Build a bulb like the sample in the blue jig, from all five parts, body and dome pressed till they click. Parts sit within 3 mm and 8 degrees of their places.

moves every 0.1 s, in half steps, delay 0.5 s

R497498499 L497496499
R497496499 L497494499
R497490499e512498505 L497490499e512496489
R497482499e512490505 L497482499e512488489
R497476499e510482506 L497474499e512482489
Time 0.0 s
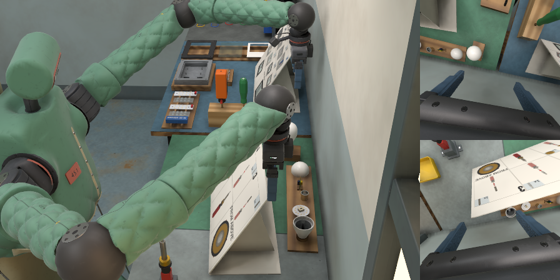C534 R527691483500600500510500599110e439654394 L562693623500600500510500599110e463657701

R497470499e510478506 L497470499e512476489
R497462499e513470507 L497462499e512468489
R497456499e512464505 L496454497e512462489
R497452499e511462508 L496450497e512460489
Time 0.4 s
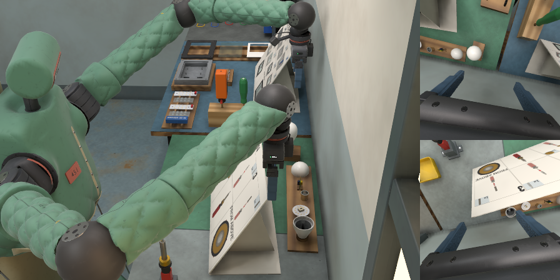C534 R527688483500600500510500599110e439652394 L562690623500600500510500599110e463655701

R497446499e511460508 L497446499e513460487
R497450499e511462508 L497448499e513462487
R497454499e513464507 L497454499e514462488
R497456499e513464507 L497456499e512462489
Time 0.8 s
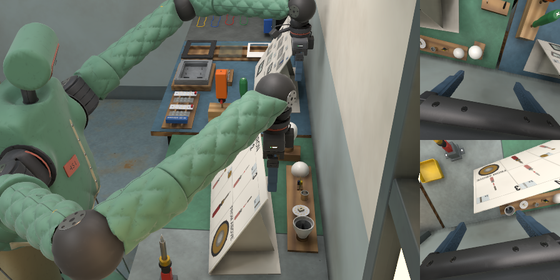C534 R527680483500600500510500599110e439645394 L562682623500600500510500599110e463647701

R497454499e513462507 L497454499e512460489
R497456499e513462507 L497454499e514462488
R497452499e511460508 L497450499e513460487
R497458499e511464508 L497456499e513462487
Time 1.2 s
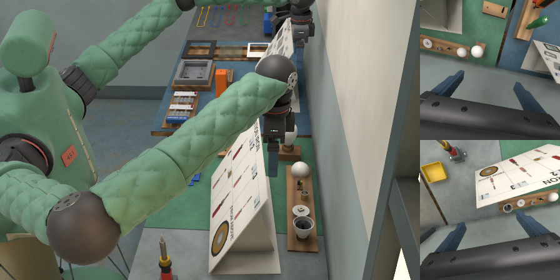C534 R527671483500600500510500599110e439635394 L562673623500600500510500599110e463638701

R497462499e513468507 L497460499e514466488
R497458499e513468507 L497460499e514466488
R497456499e513466507 L499456498e514464488
R496458497e512466505 L496458497e514464488
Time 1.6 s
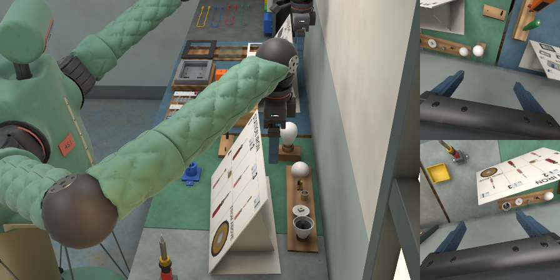C534 R527661483500600500510500599110e439626394 L562663623500600500510500599110e463628701

R496456497e513462507 L496454497e514460488
R497452499e513460507 L497450499e513458487
R497454499e513462507 L497452499e513460487
R497454499e513462507 L497454499e513462487
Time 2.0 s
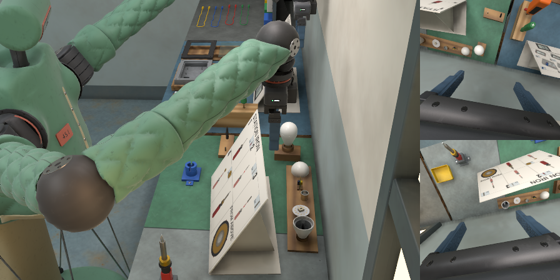C534 R527652483500600500510500599110e439617394 L563654623500600500510500599110e463620701

R497456499e513464507 L497456499e513462487
R497458499e513466507 L497458499e514464488
R497458499e513464507 L496456497e514464488
R497454499e513462507 L496454497e513462487
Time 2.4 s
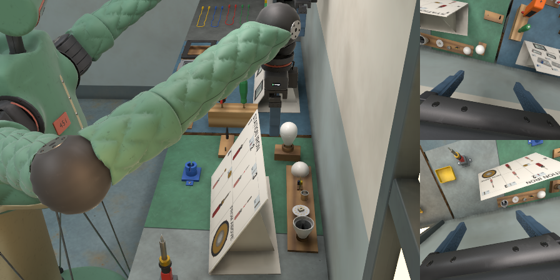C534 R527643483500600500510500599110e438608394 L562645623500600500510500599110e463610701

R497456499e513464507 L497456499e513462487
R496456497e513464507 L496456500e513462487
R496458497e513466507 L495456498e513464487
R497458499e513466507 L496456497e515464486
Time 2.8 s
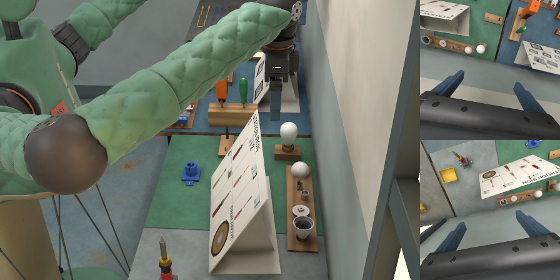C534 R527633483500600500510500599110e438598394 L562635623500600500510500599110e463601701

R497460499e513468509 L497460499e515466486
R497460499e513468509 L497460499e515466486
R497460499e513468507 L497460499e515466486
R496460500e513468507 L497458499e515466486
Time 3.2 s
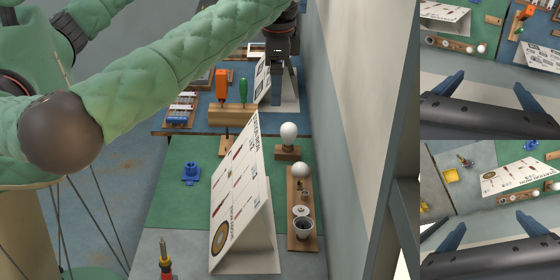C534 R527624483500600500510500599110e438589394 L562626623500600500510500599110e463592701

R496462497e513468507 L496460497e516466487
R496458497e513466509 L496458497e516464487
R497456499e513464509 L497456499e515464486
R497458499e513466509 L497456499e515464486
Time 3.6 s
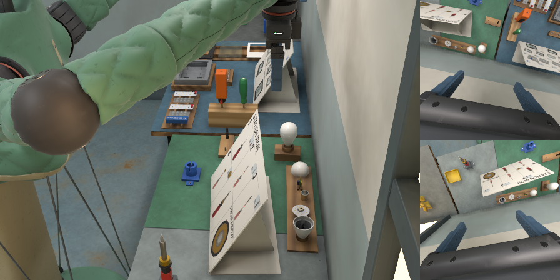C534 R527617483500600500510500599110e438581394 L562619623500600500510500599110e463584701

R497462499e515468508 L496460497e516466487
R497468499e514468506 L496468497e516466487
R497476499e513476507 L497476499e516474487
R496484497e513488507 L496482500e515486486
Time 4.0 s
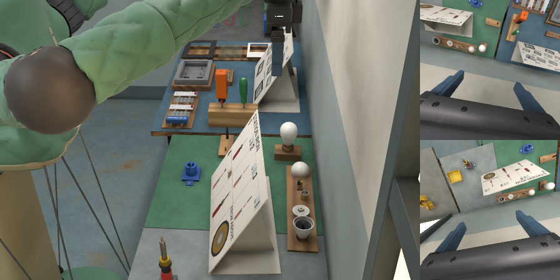C534 R527607483500600500510500599110e438572394 L562609623500600500510500599110e463575701

R496488497 L497488499
hold
hold
hold
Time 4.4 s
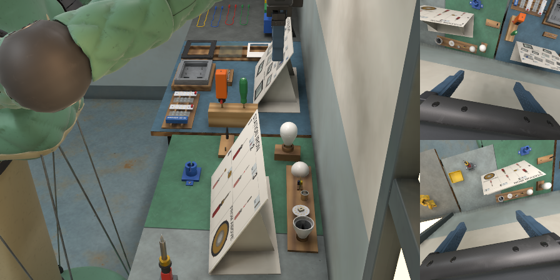C534 R527602483500600500510500599110e438565394 L562604623500600500510500599110e463568701

L495494498
hold
Re510494511
Re503476514
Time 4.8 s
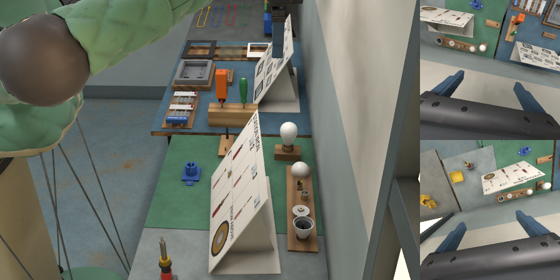C534 R527601483500600500510500599110e438564394 L563603623500600500510500599110e463567701

Re498464519
Re499462521
Re499464521
R497496499e503474519
hold
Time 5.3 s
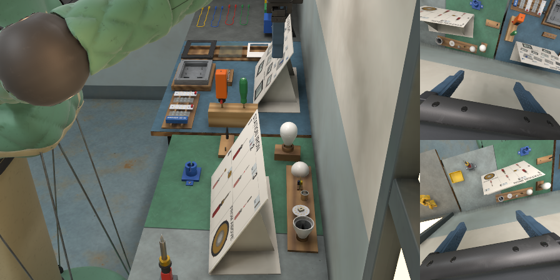C534 R527601483500600500510500599110e437561394 L562603623500600500510500599110e463567701

hold
hold
hold
hold
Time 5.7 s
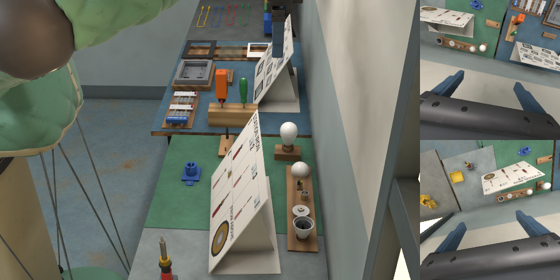C534 R527601483500600500510500599110e434553397 L562603623500600500510500599110e463567701

R496508502500500500460
R497524508502500499460
R498546514501500497460
R501566520501500497460e532522511
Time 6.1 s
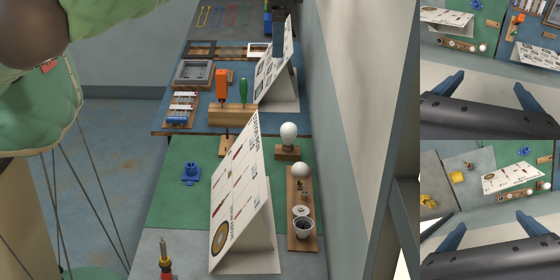C534 R527601483500600500510500599110e433552397 L563603623500600500510500599110e463567701

R504584525499500498462e539524516
R506592530e546530520
R508600534501500497500e550536524
R510594538501502497500e551536526
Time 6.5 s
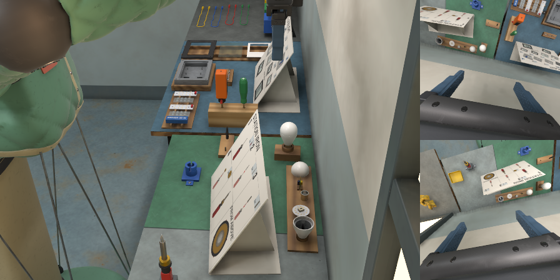C534 R527605484500600500510500599089e435555396 L562603623500600500510500599110e463567701

R513592538500502496500e556536532
R519592542e561538537
R522590545500500496500e564540542
R527586545e565540548
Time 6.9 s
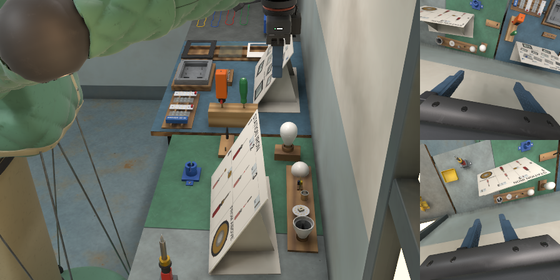C534 R529624491501600500510500599040e442560399 L562603623500600500510500599110e463567701

R533586548501500497500e568544555
R537582551500500496500e568544560
R538576553500502496500e565544562
R540574554e565548566
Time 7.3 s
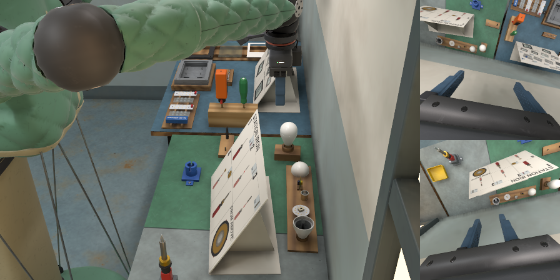C534 R533645500504600499511500599040e452566405 L562603623500600500510500599110e463566701

R541576555500500496500e564554569
R540576554500500496500e560556570
R538580553e556558571
R536580549501502497500
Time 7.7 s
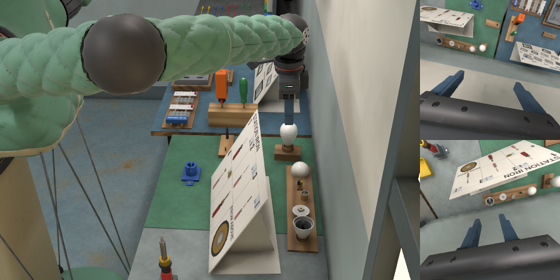C534 R541664511506600499511501599040e465573417 L563603623500600500510500599110e463566701

R530582546
R524588544501500497500
R518590540e538572562
R513594538501500497500e534570563
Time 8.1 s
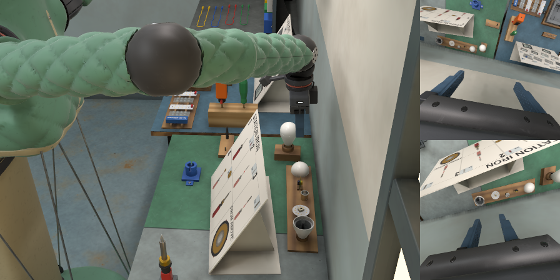C534 R551682524507600499512501599040e476583430 L562603623500600500510500599110e463566701

R509594531
R504596530 L496496497
R502598526
R500592522
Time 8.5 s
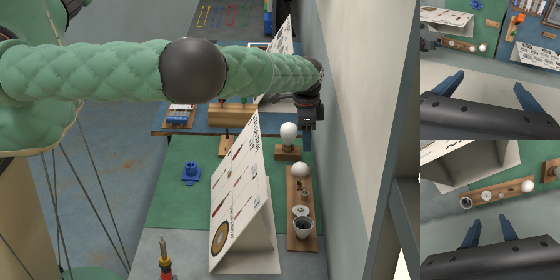C534 R558705535508600499513500599040e485596442 L562603623500600500510500599110e463566701

R498582514e515572548
R498568510e509558540
R498546505501502497500
R496528502
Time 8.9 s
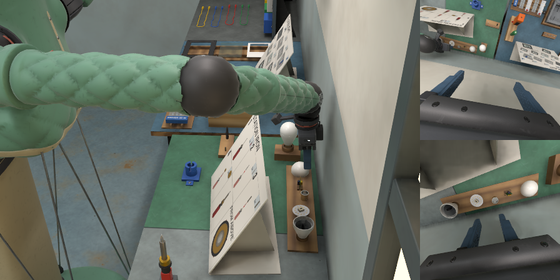C534 R560724542508600499513500599040e490610452 L562603623500600500510500599110e463567701

R497512499500500500500
R499498498
hold
hold
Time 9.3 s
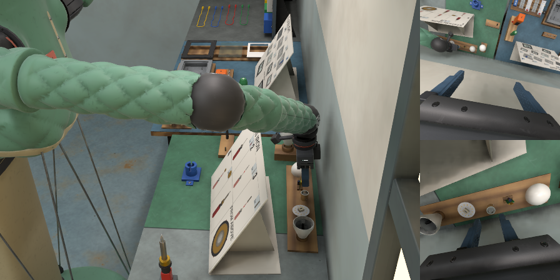C534 R560742545509600499513500599040e491619458 L563603623500600500510500599110e463565701

hold
hold
R496494497
hold
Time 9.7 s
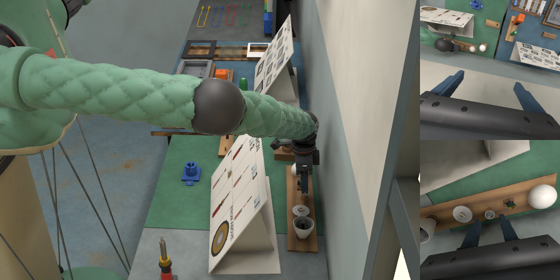C534 R560744546509600499513500599040e491620459 L562603623500600500510500599110e463566701

R496494497
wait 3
R499502498500504500500
R499508498500506500500
R499516498500510500500
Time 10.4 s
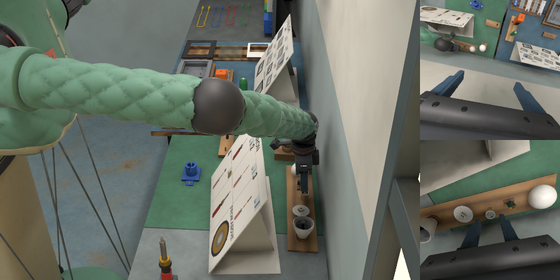C534 R560744545509600499513500599040e491620458 L562603623500600500510500599110e463566701

R502522499500514500500
R502526499500514500500
R498526501499510498500
R497516499499506498500
R499508498
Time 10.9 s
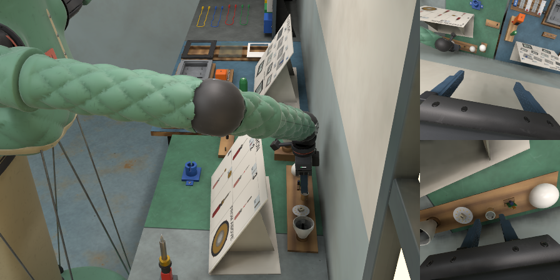C534 R560746545508600499518500598040e491622459 L562603623500600500510500599110e463566701

R499500498502502499500
R497498499
R497498499500500500500
R497498499500500500460
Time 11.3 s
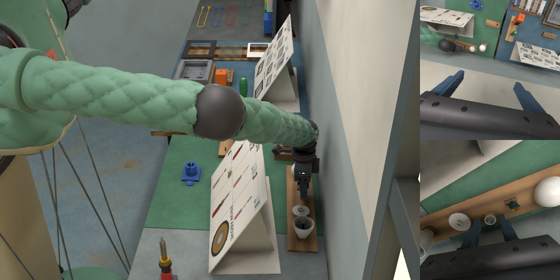C534 R561752545508600497526500597040e492626462 L563603623500600500510500599110e463566701

R497496499
hold
hold
hold
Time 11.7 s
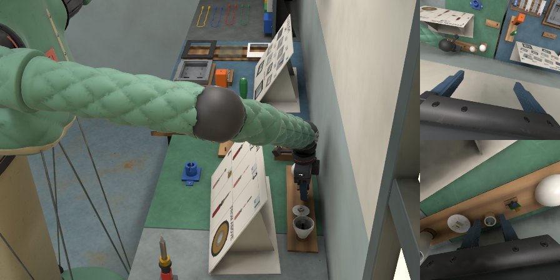C534 R561752545508600498527500596040e492626462 L562603623500600500510500599110e463566701

hold
R497488499
R497474499
R496454500
R494436501500502500500
R489418505500506500500
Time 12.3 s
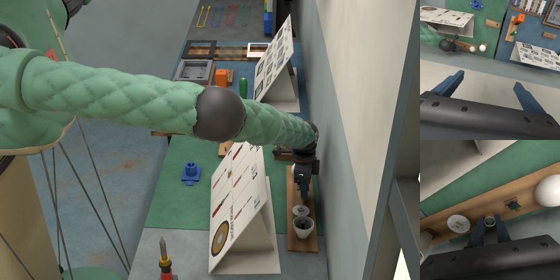C534 R561752545508600498527500596023e492626462 L562603623500600500510500599110e463566701

R488404508500508500500e503452501
R486392512500508500500e501446502
R484392513498508501500e499448503 Le517510485
R484390513501508502500e497448504
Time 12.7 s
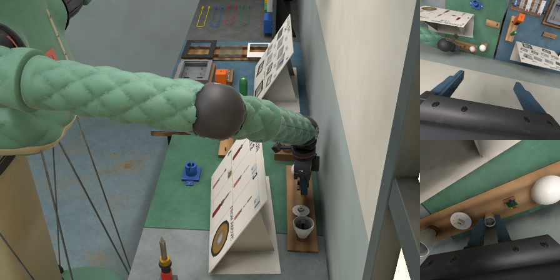C534 R560744546509600498527500596023e491620459 L563603623500600500510500599110e463566701

R482392513501510502500
R484388513500510500500
R479392513500510500500
R477390516500510500500
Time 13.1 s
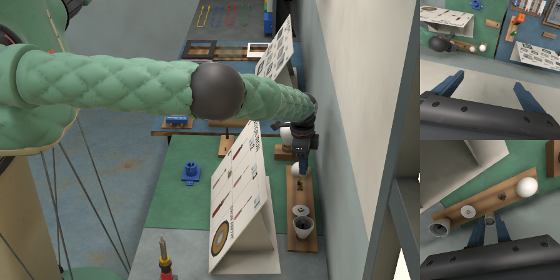C534 R558725548509600497532500595023e491605456 L562603623500600500510500599110e463566701

R471396519498510501500e494452514
R463404525499512503500e494454519
R454412532501514502500e495458521
R440430537500512500500
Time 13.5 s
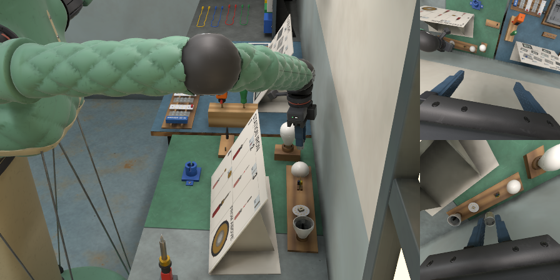C534 R555701551509600497539499592023e488591454 L563603623500600500510500599110e463566701

R429446542500512500500
R419472548500514500500
R414496548500512500500
R412516549500510500500e511500544
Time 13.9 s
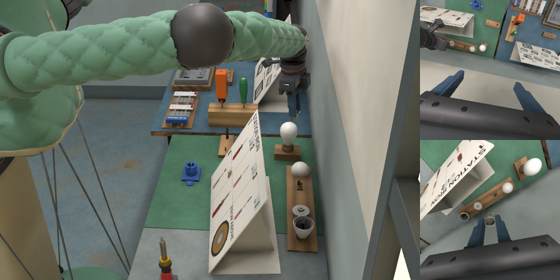C534 R548680557508600496547500588023e485577455 L562603623500600500510500599110e463567701

R413530546501510502500e514508546
R412544542501512502500e517518547
R415552536500510500500e519526546
R417558531500510500500e519532546
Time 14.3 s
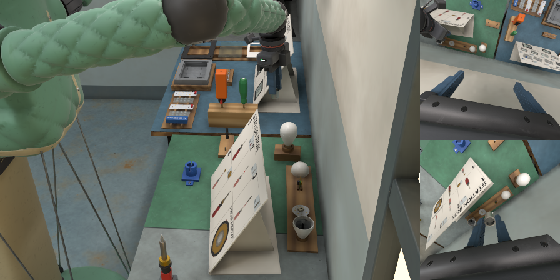C534 R530671568508600495556500583023e484570460 L562603623500600500510500599110e463566701

R418566523500510500500e519536546
R421570517503510501500e518540545
R423574512503510501500e519546538
R428580507500510500500
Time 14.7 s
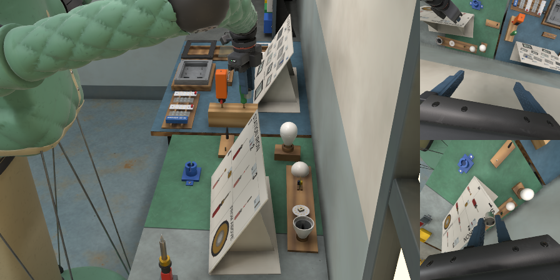C534 R514679577507600494562500578023e486570469 L562603623500600500510500599110e463566701

R432582503500510500500
R433586500500508500500
R438584497500508500500
R440586497500508500500e515564535
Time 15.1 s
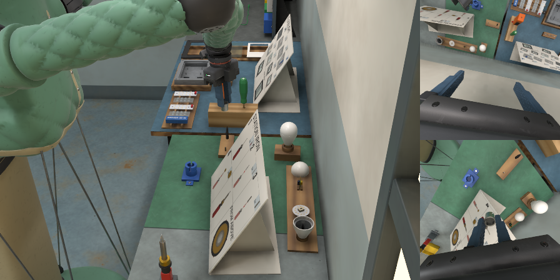C534 R497695582506600494568500573023e489576477 L562603623500600500510500599110e463566701

R448584495500508500500e513564534
R461576497502506499500e511564526
R472566498502504499500
R483546497
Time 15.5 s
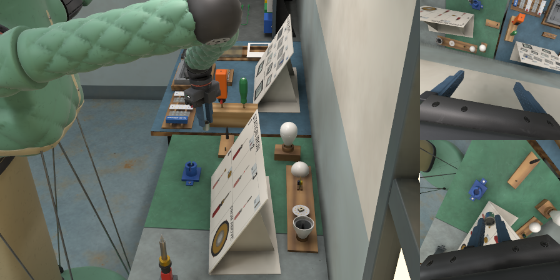C534 R482714583506600493573500568023e493587485 L562603623500600500510500599110e463566701

R490526498
R496510497
hold
hold
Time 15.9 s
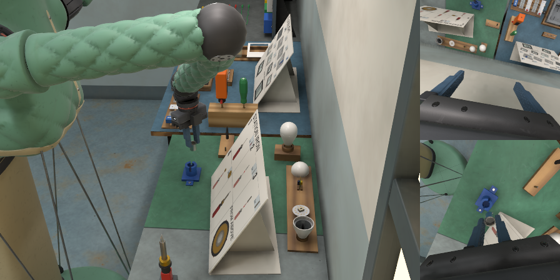C534 R472732583506600494576500564023e495599492 L562603623500600500510500599110e463566701

hold
R497502499
R496508497500502500500
R496514497
